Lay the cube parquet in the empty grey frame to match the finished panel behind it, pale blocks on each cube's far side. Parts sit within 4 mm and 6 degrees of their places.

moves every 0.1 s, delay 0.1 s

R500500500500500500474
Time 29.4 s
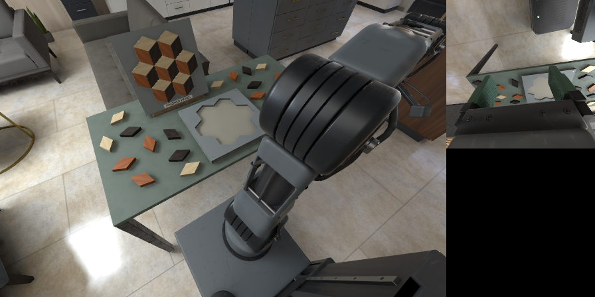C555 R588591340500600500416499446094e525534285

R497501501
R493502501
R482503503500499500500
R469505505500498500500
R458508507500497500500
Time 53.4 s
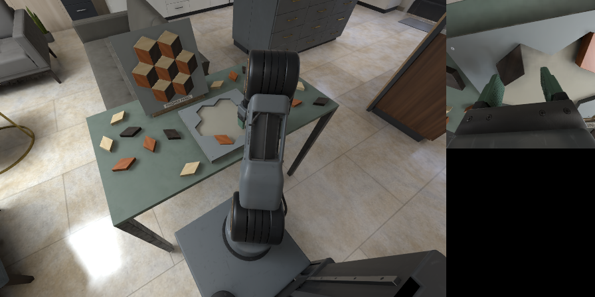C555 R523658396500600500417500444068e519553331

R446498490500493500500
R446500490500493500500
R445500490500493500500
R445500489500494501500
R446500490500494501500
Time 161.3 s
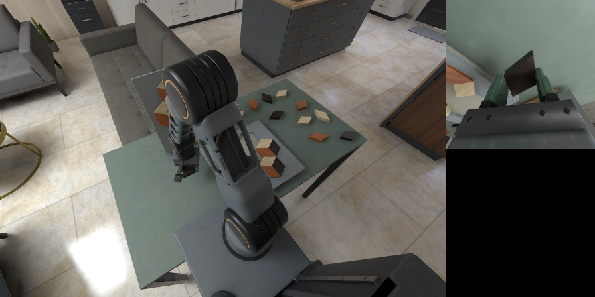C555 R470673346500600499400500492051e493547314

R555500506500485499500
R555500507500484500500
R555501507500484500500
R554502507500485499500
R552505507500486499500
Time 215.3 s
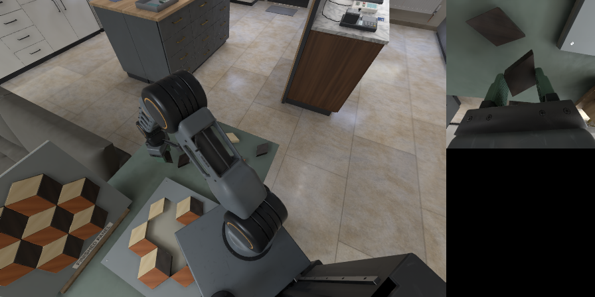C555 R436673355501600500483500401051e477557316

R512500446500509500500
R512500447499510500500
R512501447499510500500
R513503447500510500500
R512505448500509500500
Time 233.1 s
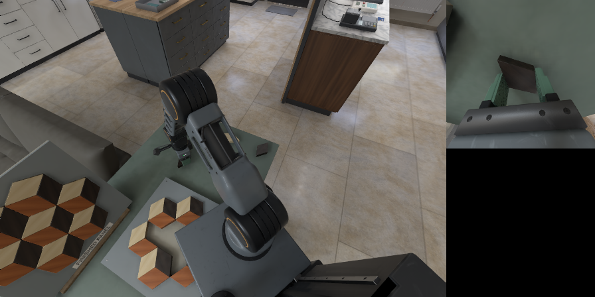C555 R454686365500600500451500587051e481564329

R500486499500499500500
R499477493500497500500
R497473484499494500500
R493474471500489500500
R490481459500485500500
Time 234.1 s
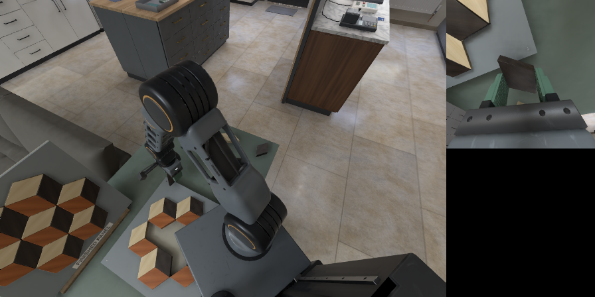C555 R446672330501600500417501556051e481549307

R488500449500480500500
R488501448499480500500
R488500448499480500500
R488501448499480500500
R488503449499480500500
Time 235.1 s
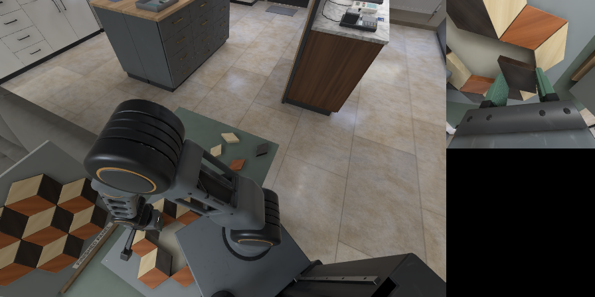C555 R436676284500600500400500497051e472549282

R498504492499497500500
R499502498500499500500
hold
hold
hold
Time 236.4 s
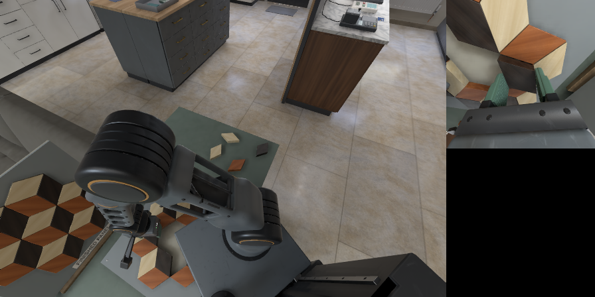C555 R435679283501600500400501495051e469551281

R500508500
R499507500
R499505501
hold
R500501500
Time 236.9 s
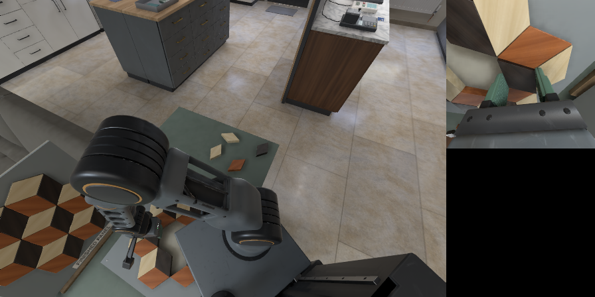C555 R435682283501600500400501495051e467553281

hold
hold
hold
R500500500500500500517
hold
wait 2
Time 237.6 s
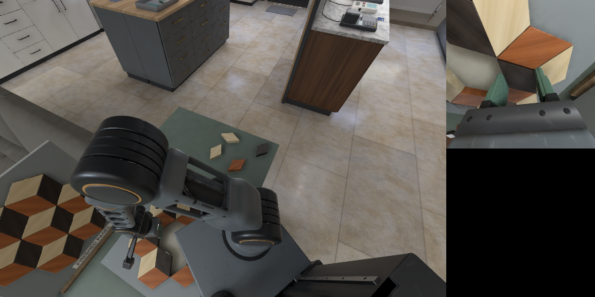C555 R435682283501600500400501495061e467553281

hold
hold
hold
hold
R500494500
R500486500
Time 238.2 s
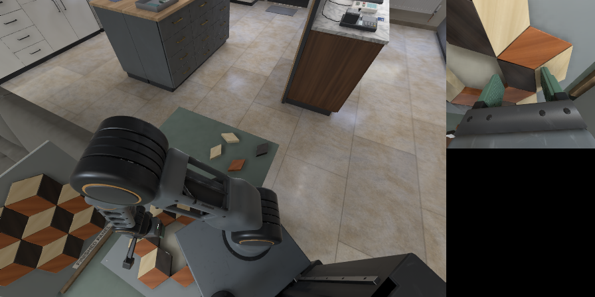C555 R435680283501600500400501495068e467553281

R500478500
R501475500
R500477500
R500483500
R500491500
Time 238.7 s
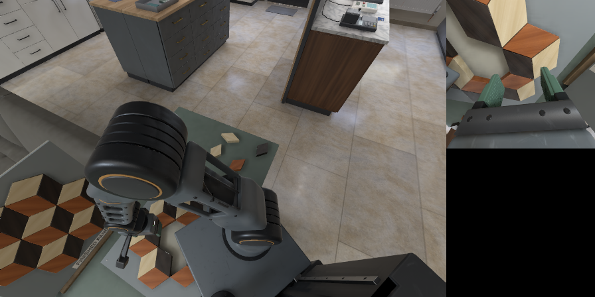C555 R435670283500600500400500495068e476546281

hold
hold
hold
B496500504
B485500517
B470499536
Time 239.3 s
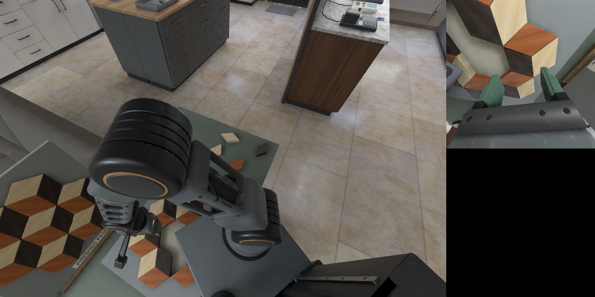C555 R436670283501600500400501495068e478546279

R501499497 B456498554
B448497564
R501499499500499500500 B445497565
B449497561
B457498550
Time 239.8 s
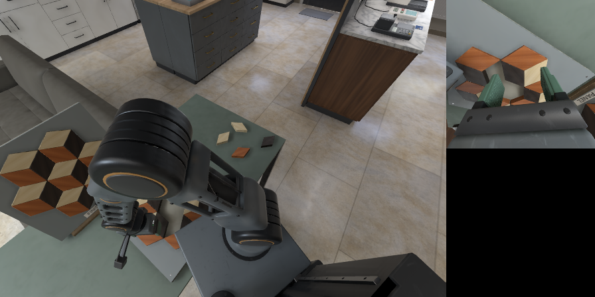C555 R435670283501600500400501495068e478546278

B471499533
R499501503 B487499513
hold
hold
R500500500500501500500
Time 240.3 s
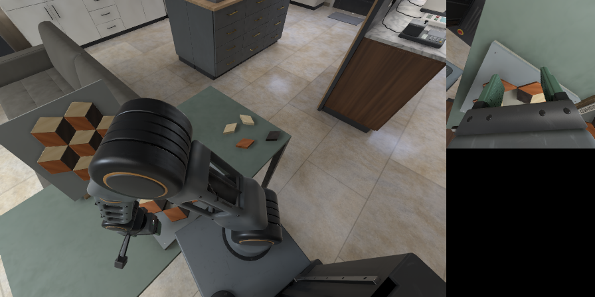C555 R436670283501600500400501495068e477546281

R501499499
hold
hold
R500500500
hold
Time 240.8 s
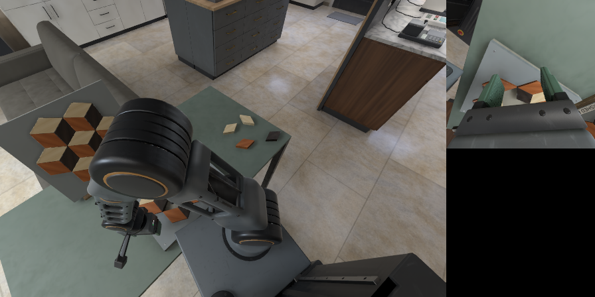C555 R435670283501600500400501495068e477546281

hold
R503500504 B500500500
R506500510500501500500
R513501524500502500500
R520502536500503500500
R526503545500503500500
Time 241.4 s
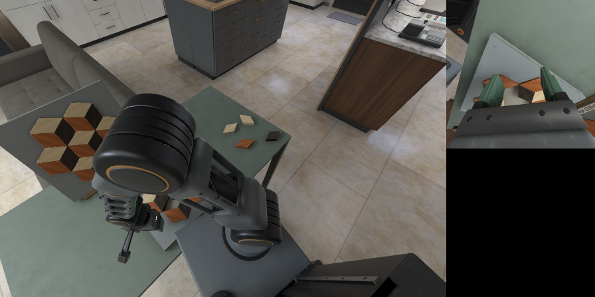C555 R439670290501600500400501497068e479545286

R528503548500504500500
R529504550500504500500
R529504551501504500500
R530505551501504500500
R529505550501504500500
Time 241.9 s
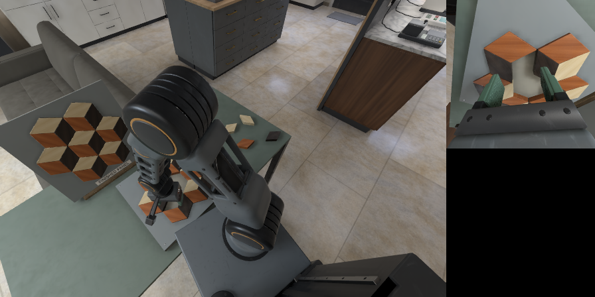C555 R453672314500600499400500504068e484544299

R529505551501504499500
R528505551501504499500
R529506551500504499500
R529506551500504500500
R529506551501504500500
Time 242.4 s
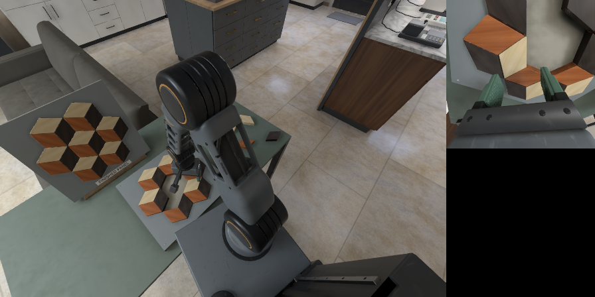C555 R468675340500600499401501512068e491548315

R529506550501504500500
R529506551501503499500
R528506551500503499500
R529506551500504499500
R529506550501504500500
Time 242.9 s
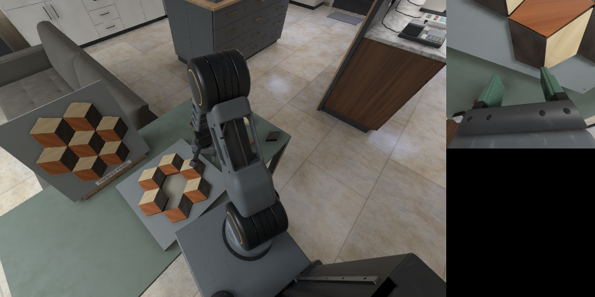C555 R483678366500600499402500518068e500555329

R528506551501504500500
R528505551500504500500
R528505551500504500500
R529505551501504500500
R527504548501504499500
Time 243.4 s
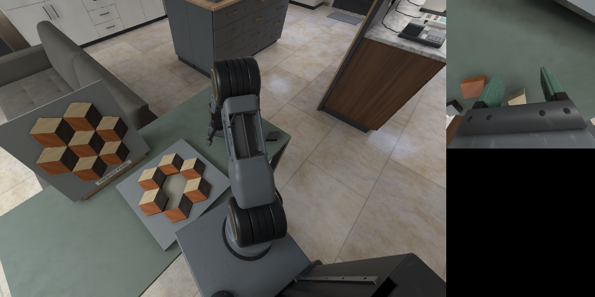C555 R497681392499600499403500525068e508566341

R525503545500504499500
R520503536
R516503528501502500500
R510502517
R504500508
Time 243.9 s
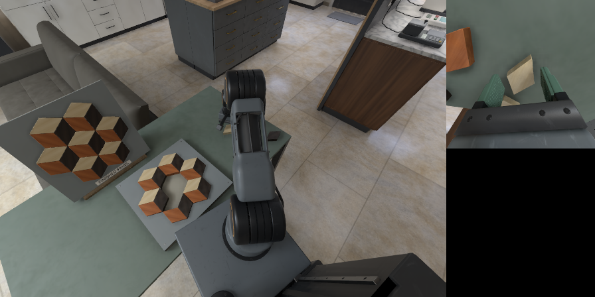C555 R508682411500600499405500530068e513576348

R501500502
hold
R500500500
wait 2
R499505500
R499510500
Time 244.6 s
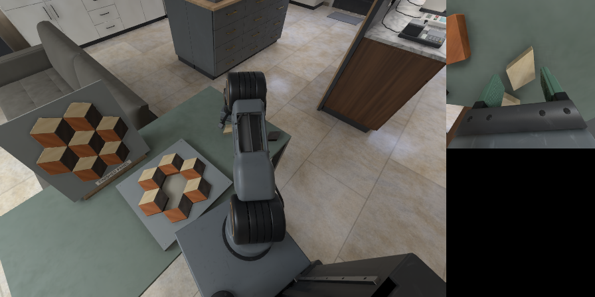C555 R509683412500600500405500530068e513577349

R499511501
R500507501
R500503500
hold
hold
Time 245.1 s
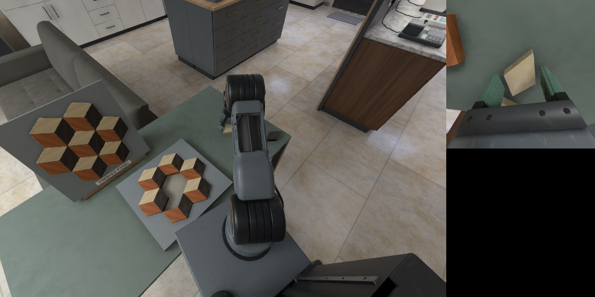C555 R509686412500600500405500530068e513579350

hold
R500500500500500500480
hold
hold
hold
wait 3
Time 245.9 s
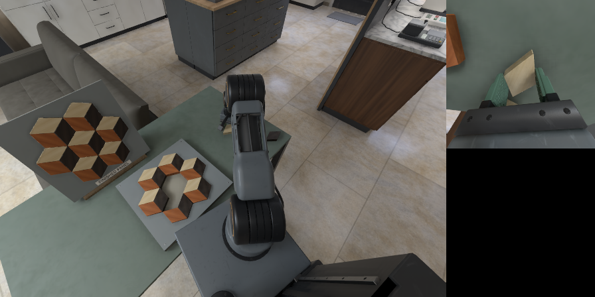C555 R509686412500600500405500530051e513579350

hold
R500500500500500500496
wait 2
R500493500
R499485499
R495476495
R489473488
R479475476
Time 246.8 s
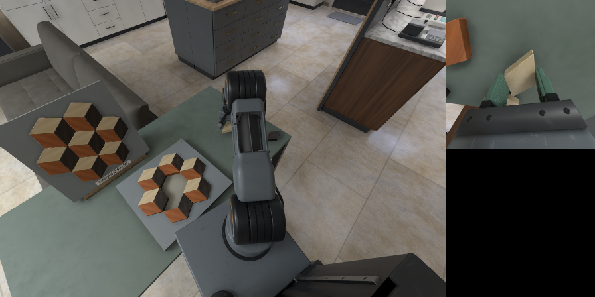C555 R507678410500600500405500530051e512572346

R471481466499499500500
R465489460
R464496458
R463500458500499500500
R464500458
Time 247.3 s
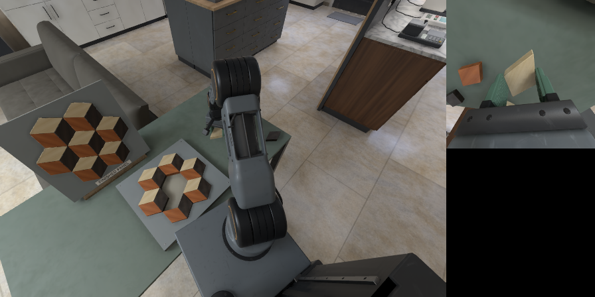C555 R490673390501600500404501529051e504560335

R463500458500499500500
R464500458500499501500
R463500457499498501500
R464500458
R463500458500499500500
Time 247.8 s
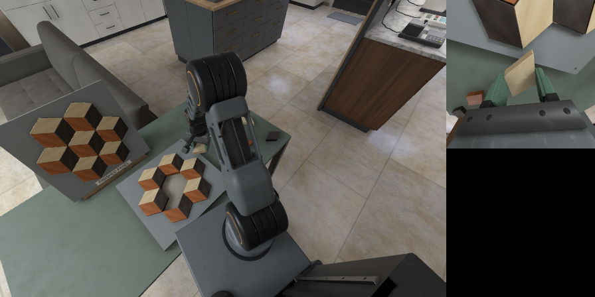C555 R471673368500600500404500527051e494553325

R463500458500499500500
R463501458
R463503458500499500500
R465505459
R467506462499499501500
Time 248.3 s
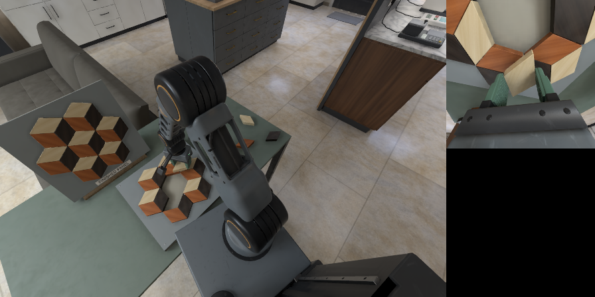C555 R452674346501600501403501525051e483552314

R473507470499499501500
R479507478
R488506487
R494504494
R498502498
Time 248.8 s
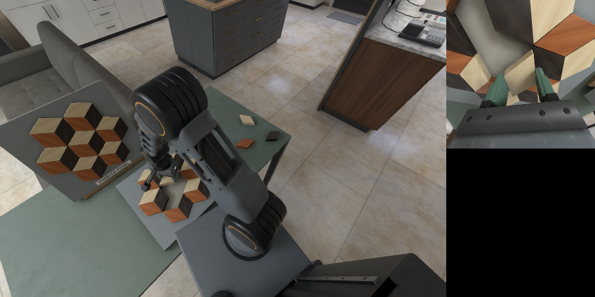C555 R443677336500600500403500524051e477553310

hold
hold
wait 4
R500503500
R500507500
R500509500
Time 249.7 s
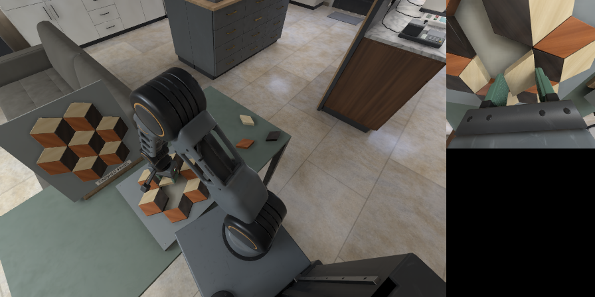C555 R443678336500600500403500524051e476554311

R500509500
R499507502
R498506503
R498503503
R500502500
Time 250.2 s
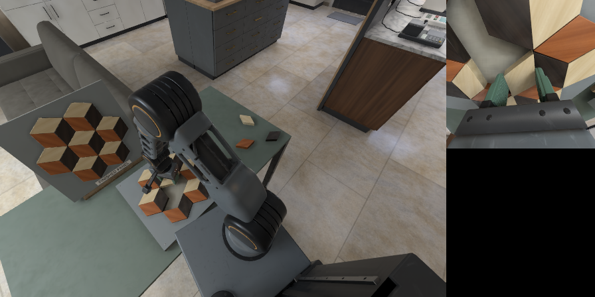C555 R442682337500600500403500524051e474557313

hold
hold
hold
R500500500500500500517
hold
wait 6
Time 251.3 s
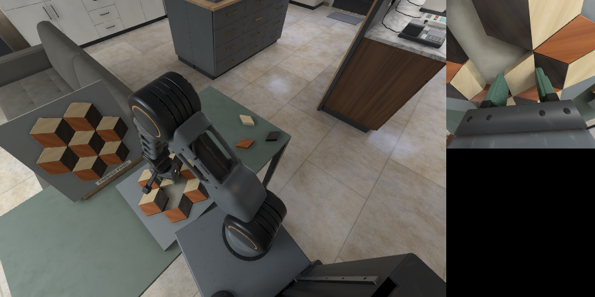C555 R442682337500600500403500524054e474557313

hold
hold
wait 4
R501496500
R502492501
R509487504
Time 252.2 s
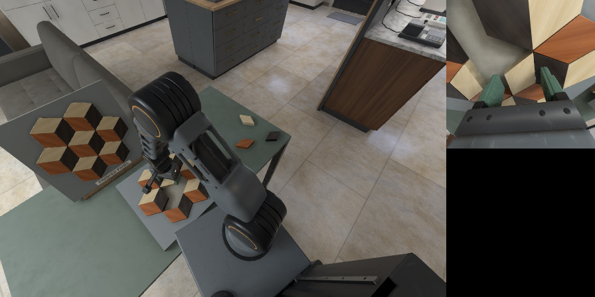C555 R442681336500600500403500524068e475556312

R517485509500501500500
R531486516
R542489522499502500500
R547494525500503500500
R549498526500503500500
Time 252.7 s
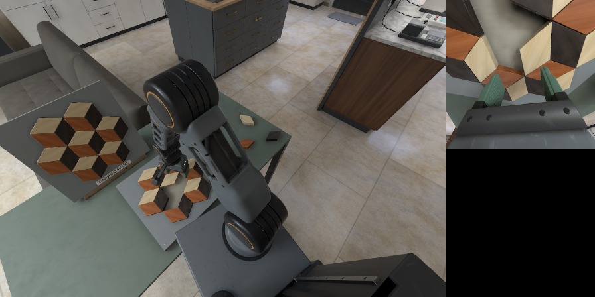C555 R456675344500600499404500526068e486550315

R550500526500503499500
R550500526500503499500
R550500526501503499500
R551500526501503500500
R551500526500503500500
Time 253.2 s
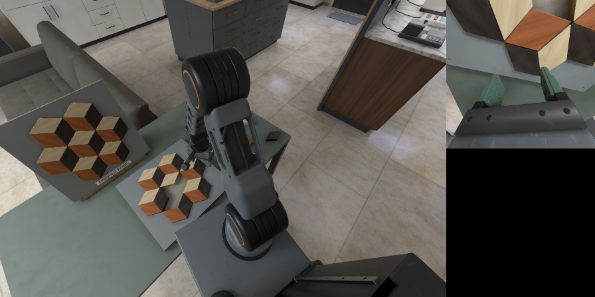C555 R482674357500600500405500532068e500549322

R551501527
R551501527500502499500
R551500527501503499500
R551500526500503499500
R551500527500503499500
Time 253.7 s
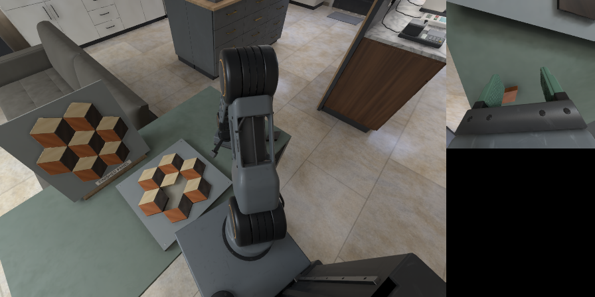C555 R508675370499600500407500536068e514552329

R550500527500503499500
R550501527500503499500
R551501527500503500500
R551501527501503500500
R550502526501503499500
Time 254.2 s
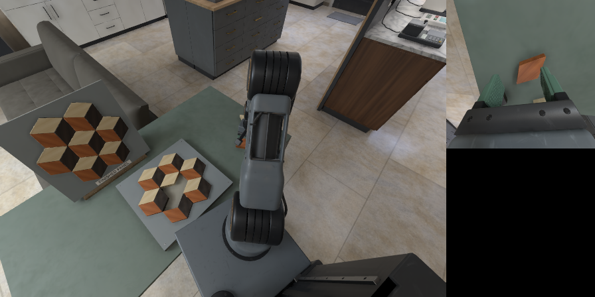C555 R534675384499600499409500541068e528558334

R550505526500502499500
R548509526500502500500
R545511523500503500500
R537512519
R527512514501502499500
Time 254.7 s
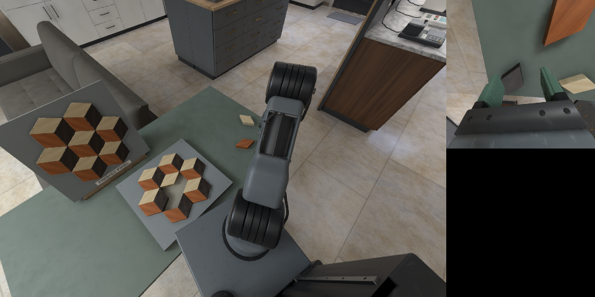C555 R559679397499600499411500545068e540569341

R515511509
R507507505
R503503502
R501501500
R500500500500500500500
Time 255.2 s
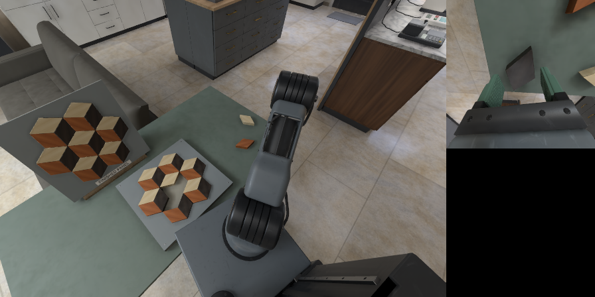C555 R565682400500600500411500546068e543574343

hold
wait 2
R499505500
R499510500500499500500
R499510500
R500507500
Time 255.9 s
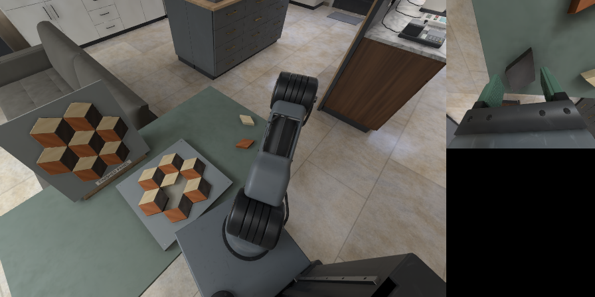C555 R564685400500600500411500546068e543575344

hold
R500501500
hold
hold
R500500500500500500480
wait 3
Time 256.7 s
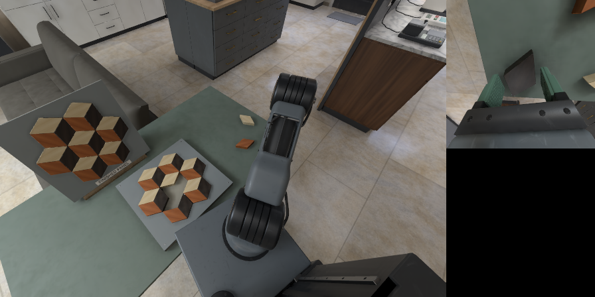C555 R564686400500600500411500546068e543576344

hold
hold
hold
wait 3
R500493500
R498486499
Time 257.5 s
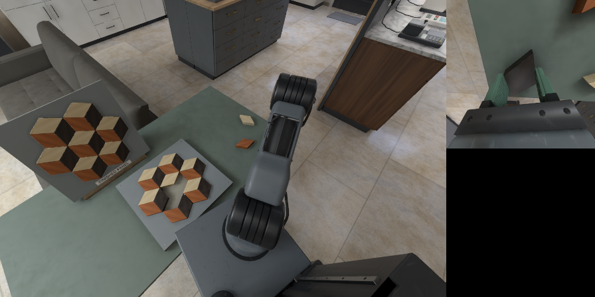C555 R564686400500600500411500546051e543576344

R493477496500498500500
R485473491500495500500
R472474484500490500500
R461481477499487500500
R453489472499485500500
